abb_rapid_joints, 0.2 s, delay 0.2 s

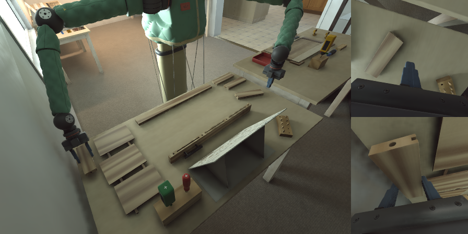R joints 79 98 -124 83 133 -17 -50, 466 -938 48, 54 -1 -84, 0 100 -1, 55. L joints 79 45 -105 106 76 -71 -24, 705 190 112, 0 0 -100, 100 3 0, 0. Torso joints 829. Base. Camera 1168 -802 782, -62 37 -69, 57 82 -7
T_ROB_R: MoveAbsJ [79.0,98.4,-123.8,83.4,133.1,-17.3,-49.7], vmax, fine, tool0;
T_ROB_R: g_MoveTo 54.6;
T_ROB_L: MoveAbsJ [79.5,45.1,-105.2,106.3,75.6,-70.5,-23.8], vmax, fine, tool0;
T_ROB_L: g_MoveTo 0.0;
Set_torso [828.8];
Set_base [0.0,0.0,0.0];

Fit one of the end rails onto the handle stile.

T_ROB_R: MoveAbsJ [68.6,101.4,-109.1,95.0,105.5,-18.7,-35.4], vmax, fine, tool0;
T_ROB_R: g_MoveTo 44.5;
T_ROB_L: MoveAbsJ [79.4,45.0,-105.2,106.3,75.7,-70.5,-23.8], vmax, fine, tool0;
T_ROB_L: g_MoveTo 0.2;
